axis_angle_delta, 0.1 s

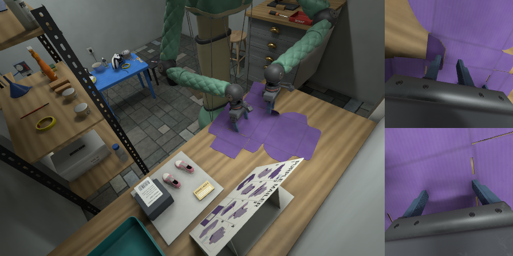R 647 -252 17, 23 13 -96, 49 -87 0, 100. L 676 -93 72, 17 -2 -98, 49 -87 10, 36. Base. Camera 1235 -704 860, -63 18 -76, 41 90 -13

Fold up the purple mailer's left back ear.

right position: 0.0 0.0 -1.6; rotation: -0.20 0.54 0.82 0.7; gripper: 10.0
left position: 0.6 -1.0 -3.6; rotation: -0.83 -0.54 0.15 0.6; gripper: 3.6
base: 0.0 0.0 0.1
